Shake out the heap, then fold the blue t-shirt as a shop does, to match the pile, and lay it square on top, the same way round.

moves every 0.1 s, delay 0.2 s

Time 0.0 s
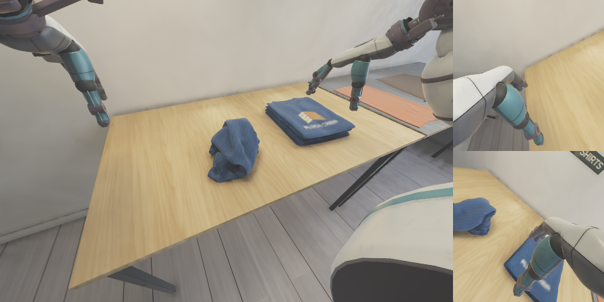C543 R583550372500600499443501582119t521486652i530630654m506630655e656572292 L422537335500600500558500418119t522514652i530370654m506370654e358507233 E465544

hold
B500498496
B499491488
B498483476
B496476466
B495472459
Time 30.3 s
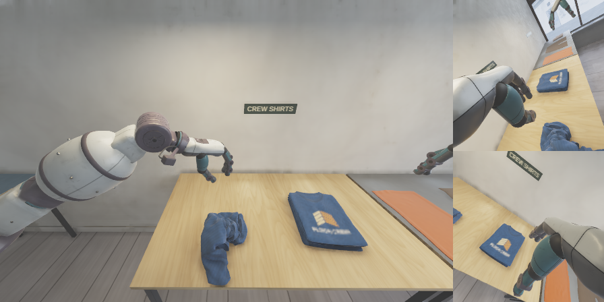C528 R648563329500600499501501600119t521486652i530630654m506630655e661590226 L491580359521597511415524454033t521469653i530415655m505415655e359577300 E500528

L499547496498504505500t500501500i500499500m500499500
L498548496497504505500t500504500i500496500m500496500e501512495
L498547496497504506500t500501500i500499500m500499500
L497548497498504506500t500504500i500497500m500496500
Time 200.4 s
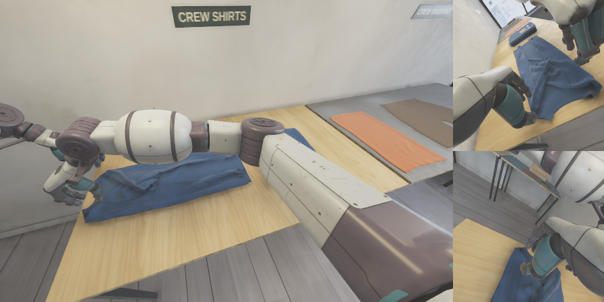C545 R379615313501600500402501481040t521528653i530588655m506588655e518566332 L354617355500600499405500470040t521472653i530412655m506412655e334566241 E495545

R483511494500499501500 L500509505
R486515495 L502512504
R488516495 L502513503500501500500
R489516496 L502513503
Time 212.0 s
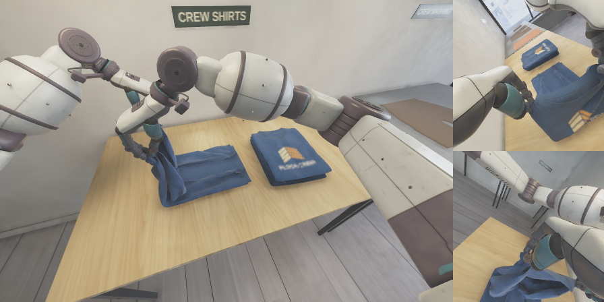C545 R440576331492600498402491480000t522553651i530572655m506567653e578554336 L425575380500600500405500468000t522445650i531434654m505433653e355566284 E495545

hold
Lm501506497
hold
hold
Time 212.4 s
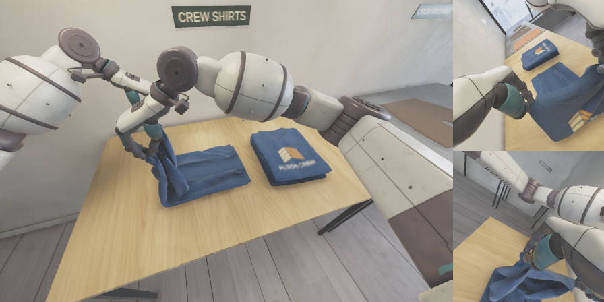C545 R440576331492600498402491480000t522553651i530572655m506567653e578554336 L425575380500600500405500468000t522445650i531434654m506433653e355566284 E495545

hold
hold
hold
hold
hold
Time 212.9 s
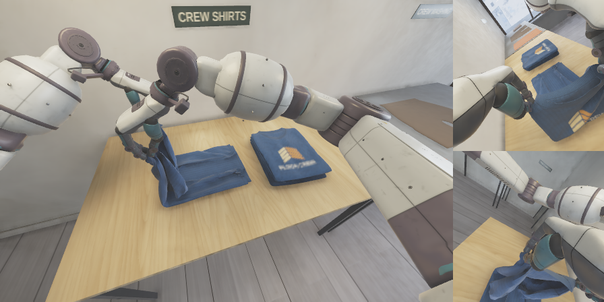C545 R440576331492600498402491480000t522553651i530572655m506567653e578554336 L425575380500600500405500468000t522445650i531434654m506433653e355566284 E495545

hold
hold
hold
hold
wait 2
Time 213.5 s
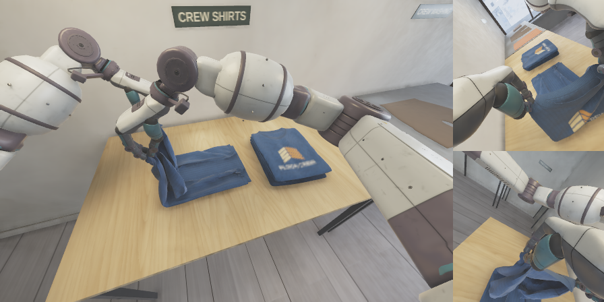C545 R440576331492600498402491480000t522553651i530572655m506567653e578554336 L425575380500600500405500468000t522445650i531434654m506433653e355566284 E495545

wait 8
R498498504 L499500502
R496496508 L498500504
R494496511 L497500506
R494496512 L497501507
R494496514 L497500508
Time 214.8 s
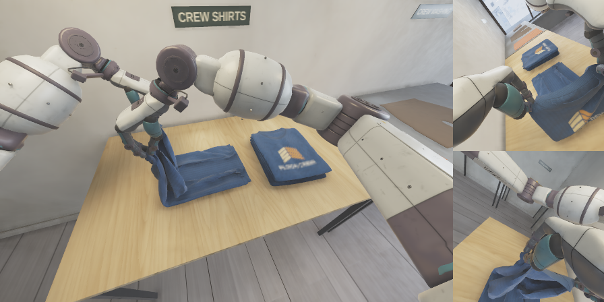C545 R439575333492600498402491480000t522553651i530572655m506567653e576553337 L425575381500600500405500468000t522445650i531434654m506433653e355566285 E495545

R494496516 L497500508500500501500
R495497516 L498500508
R496498516 L498500508
R498498514 L499500508
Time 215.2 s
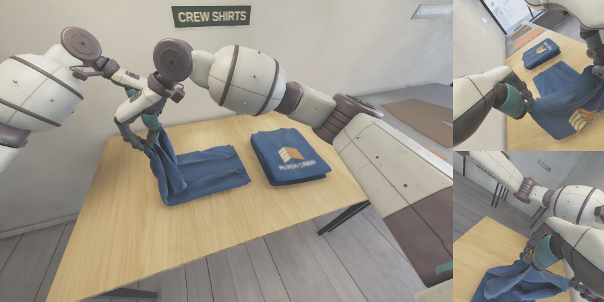C545 R436573341492600498402491480000t522553651i530571655m506567653e573553338 L423576385500600500405500468000t522445650i531434654m506433653e357566287 E495545

R501499511 L501500506
R504501509500500501500 L503502505500499501500
R506503506500500502500 L505503504499499502500
R508506505500500502500e512505497 L508506504499500502500
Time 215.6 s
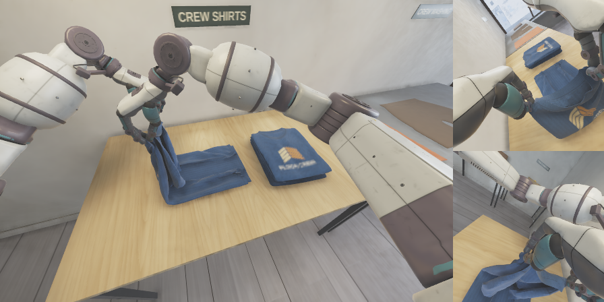C545 R436573345492600498403491479000t522553651i530571655m506567653e573553338 L423576387500600500405500468000t522445650i531434654m506433653e359566289 E495545

R509509504500500502500 L509508504500500502500
R509510504499500502500 L509509503500500502500
R508509504 L508508503500500502500
R506508504500500501500 L507508503
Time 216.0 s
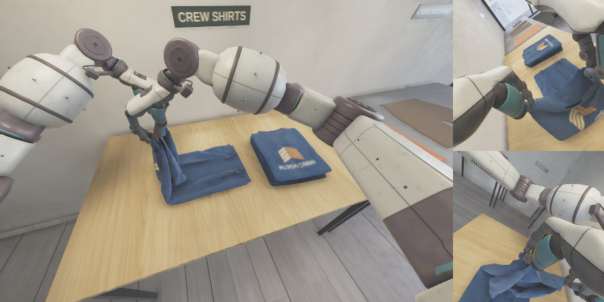C545 R440577348488599497403488480000t522553651i530571655m506567653e577556336 L427579389496600499406496467000t522445650i531434654m506433653e361566291 E495545

R505507502500500501500 L506506502499500501500
R503504501 L504504501
hold
hold
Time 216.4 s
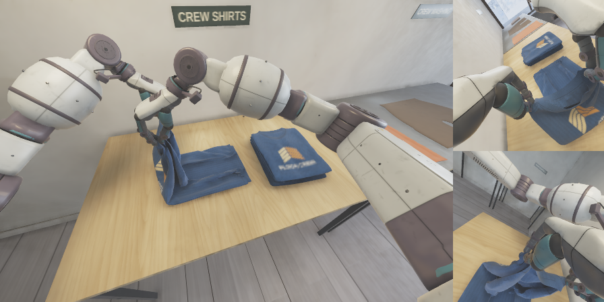C545 R442579349487599497403486479000t522553651i530571655m506567653e580559335 L429582390494600498406494467000t522445650i531434654m506433653e363567293 E495545

R500500500
hold
hold
hold
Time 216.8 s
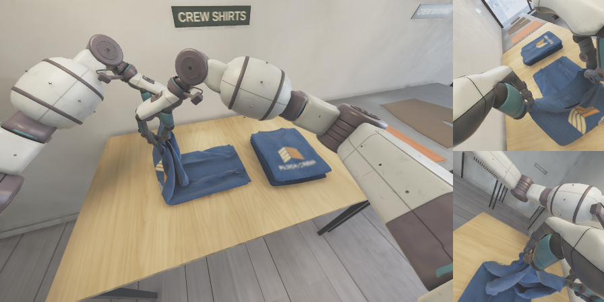C545 R442579349487599497403487479000t522553651i530571655m506567653e580559335 L429582390495600498406494467000t522445650i531434654m506433653e363567293 E495545

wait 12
R503503501500500501500 L502502500
R506506502 L505505501500500501500e501499502
R508507502499500501500 L508507502e502499503
R508507502499500502500 L508506502
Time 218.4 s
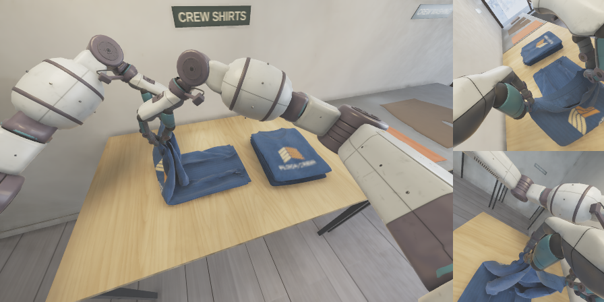C545 R444581349486599497403486480000t522553651i530571655m506567653e581560335 L431583391494600498406493467000t522445650i531434654m506433653e363567293 E495545

R508508501 L507507501500501501500
R508508500500500501500 L508507501
R508507500500500502500 L508506501500500501500
R508508500 L509507500500500501500
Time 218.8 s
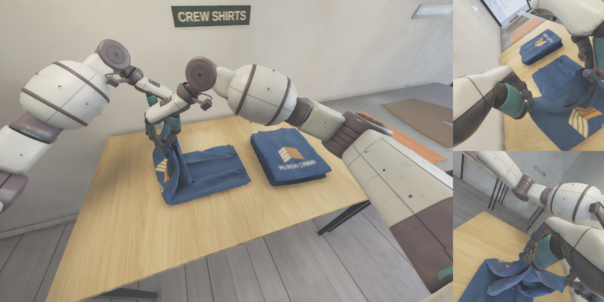C545 R447584350484599496403483480000t522553651i530571655m506567653e585563333 L434586391493600498406492468000t522445650i531434654m506433653e365567294 E495545

R510509498499500501500 L509507500500501501500
R511509496499499501500e513505494 L510507499499501501500
R512509493500499502500 L511507497499500502500
R513509490500499502500 L512507496500500502500
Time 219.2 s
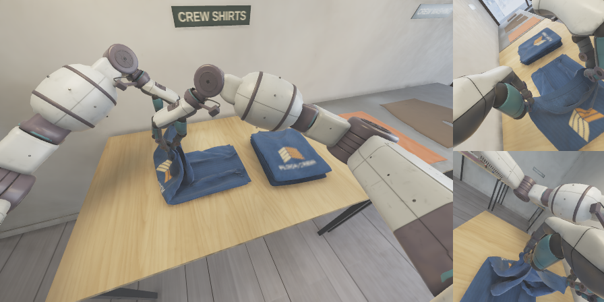C545 R451587349482598496404481479000t522553651i530571655m506567653e590567330 L438589391491600497405490469000t521445650i531434654m506433653e367569296 E495545

R515509487499499502500 L513506495500501502500
R516508485 L513506494
R518510485500498502500 L514507493499501502500
R518510485500498502500 L514508493499501502500
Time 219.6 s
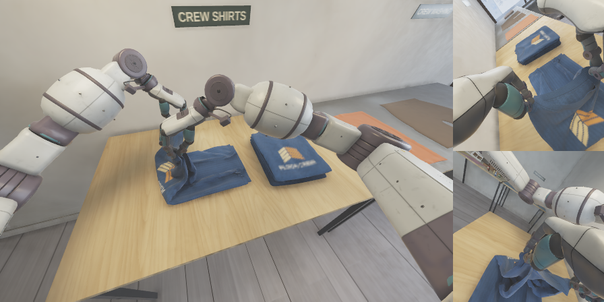C545 R458592342479598495405478478000t522553651i530572655m506567653e598571326 L444592388488599497406487470000t521445650i531434654m506433653e368570297 E495545

R518511486499499502500 L515508495499501502500
R517512489499499502500e520507487 L516509496499501502500
R517514494498498503500e518508487 L517511499499501502500
R517514499498498503500 L517512501499501503500
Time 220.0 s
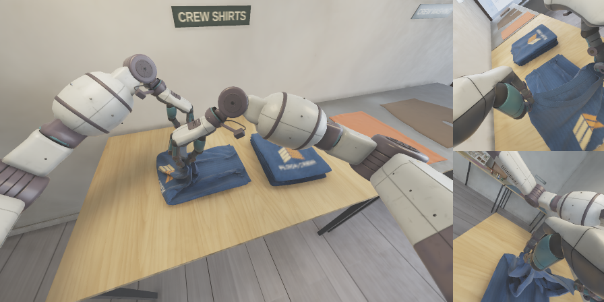C545 R465597337475597494406474476000t522553651i530572655m506567653e607574320 L450596386484599495406484471000t521445650i531434654m506433653e371572298 E495545

R518516503499499503500 L518514504499500503500
R518517505499499503500 L519515505499500503500
R520517507499499503500 L520517506499500503500
R521517508499499504500 L521517507500500503500e517501511
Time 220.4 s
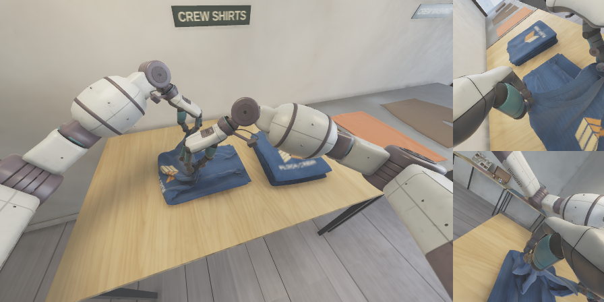C545 R473603338470595492408469475000t522553651i530572655m506567653e614579313 L458602388480598493406479472000t521445650i531434654m506433653e377573302 E495545

R522518508499499504500 L521517508500500503500e517500511
R521517508499499503500 L521517508500500503500
R521518508498500503500 L521518507499500503500
R520517508499500503500 L520517508499500503500
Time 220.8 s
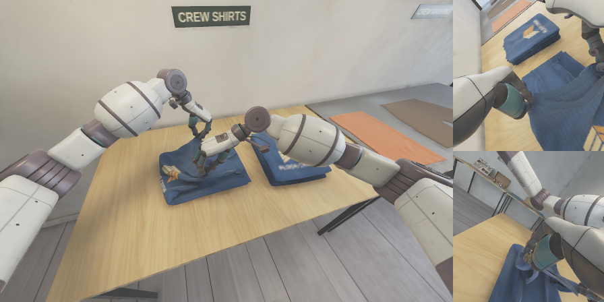C545 R481611341466593490410464474000t522553651i530572655m506567653e621584306 L466610391476597493407475472000t521445650i531434654m506433653e385575308 E495545

R520515509499499503500 L520515507500500503500
R519514507499499503500e509504490 L519514506500500503500
R518513506499500502500 L518513506500500503500
R517512506499500502500 L517512506500500503500
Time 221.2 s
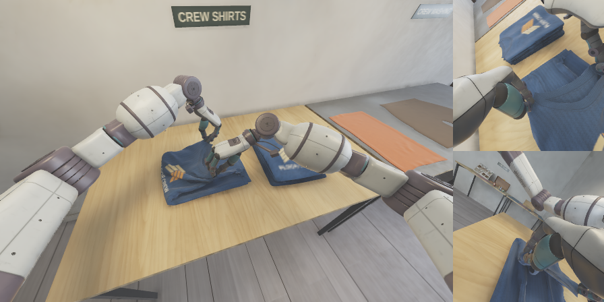C545 R490617344461591488413459474000t522553651i530572655m506567653e625588299 L475616394471595491409470473000t521445650i531434654m506433653e394576312 E495545

R515511506500500503500 L516510505500500503500
R515511505499500502500 L516510504499500503500
R514509505499500502500 L515509505499500503500
R513509505 L513508505
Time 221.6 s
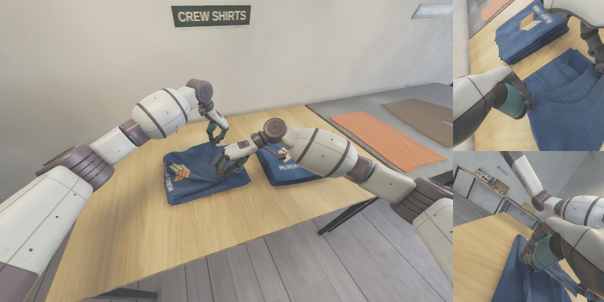C545 R497622347457589487414455474000t522553651i530572655m506567653e628590295 L483622396466593489410465473000t521445650i531434654m506433653e402577316 E495545

R512508504500500502500 L512507504500501502500
R511507504 L511507503500501502500
R510507504499500501500e503499496 L511506503500500502500
R510506503499500501500 L510506504500500502500
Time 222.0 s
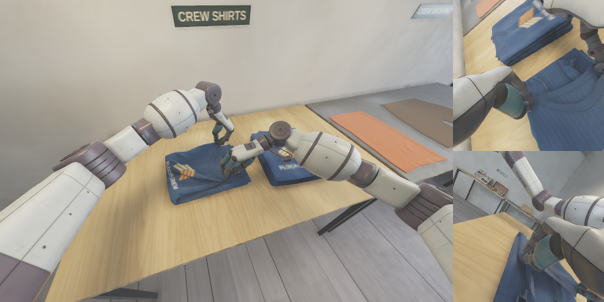C545 R502625348455588487416453475000t522553651i530572655m506567653e630591292 L487624398464592489411462474000t521445650i531434654m506433653e409577318 E495545

R509506503500500501500 L509505504500500502500
R508506503500500501500 L509506502
R508505503499500502500 L508504503500500501500
R508504503 L507504502500500502500
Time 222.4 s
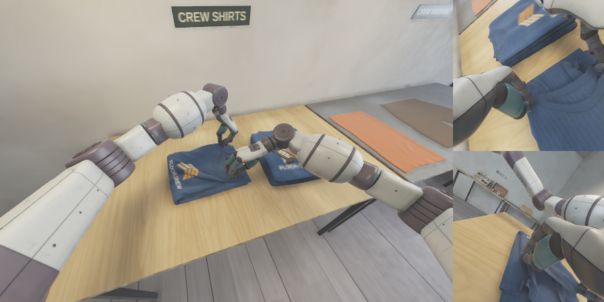C545 R506628350453587486417450475000t522553651i530572655m506567653e631592290 L491628400461591488413459474000t521445650i531434654m506433653e414577320 E495545

L505502501
hold
hold
hold
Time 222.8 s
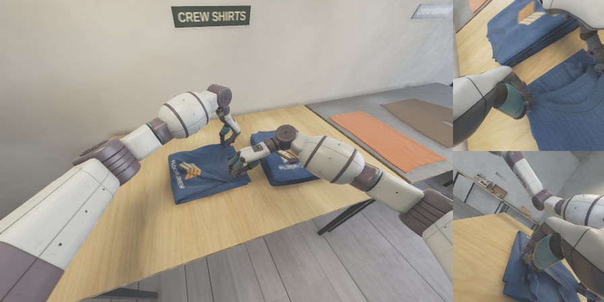C545 R508629351452586485417450475000t522553651i530572655m506567653e631593289 L493628400459591488413458474000t521445650i531434654m506433653e417576321 E495545

hold
R501501500 L502501501
R502501500 L503502501
R502501500 L505502501
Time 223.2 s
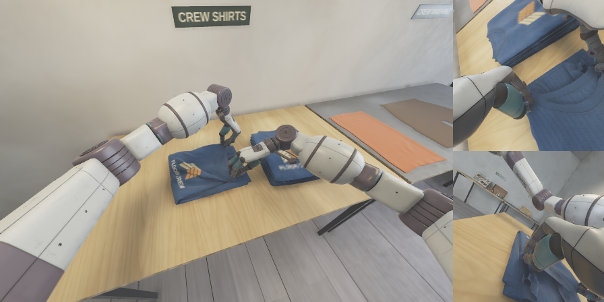C545 R508629351452586485417450475000t522553651i530572655m506567653e632593289 L493628400460591488413458474000t521445650i531434654m506433653e417576321 E495545

R502501501500500501500 L506501501
R503502501 L507501502
R503502500 L507502502
R503502500 L508502502e507497503
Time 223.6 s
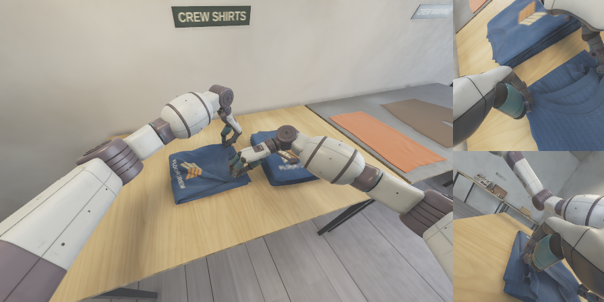C545 R509630351451586485418449475000t522553651i530572655m506567653e632593288 L496629401460591488413458474000t521445650i531434654m506433653e419577321 E495545

R503502501500500501500 L509503503e508496504
R504502501 L510503503
R504502501 L510503502
R503501501 L509501503500500500500
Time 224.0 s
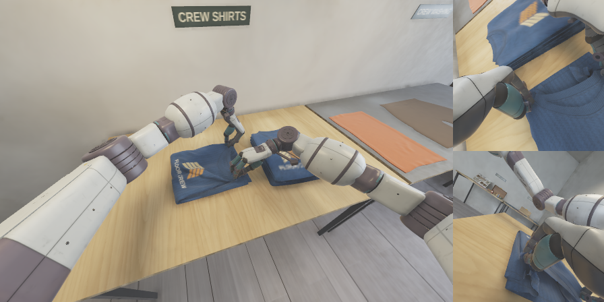C545 R511631351450585485418448475000t522553651i530572655m506567653e632593287 L500631402459591488413458474000t521445650i531434654m506433653e423575323 E495545

R503502500499500501500 L508502503
R503502500 L507502502
R502502500 L505502501
R502501501 L504501501
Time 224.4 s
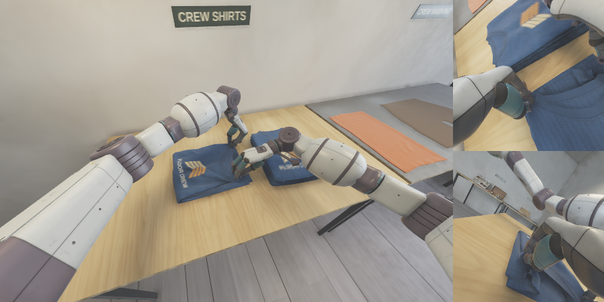C545 R512631351449585485419447476000t522553651i530572655m506567653e633594287 L503631403459591488413458474000t521445650i531434654m506433653e427575323 E495545

L504501501
hold
hold
hold
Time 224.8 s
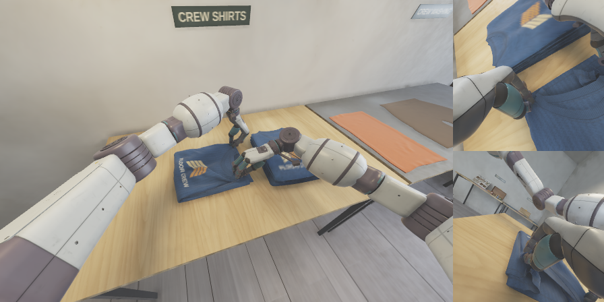C545 R512632352449585485419447476000t522553651i530572655m506567653e633594287 L504632403459591488413458474000t521445650i531434654m506433653e428575324 E495545

R500500500501499499500t502516494i500484494 L500500500500500498500t503485494i498513495m500505498
R500500499501499497500t501507498i500490497m500499500 L500500500500500497500t502494498i499506497m500501499
R500500499501500496500t499495501i500498499m499504501 L499500500501500496500t501507502i499497500m500496501
R500500500501500496500t499491502i499501500m499505502 L499500500501500496500t500510503i499495501
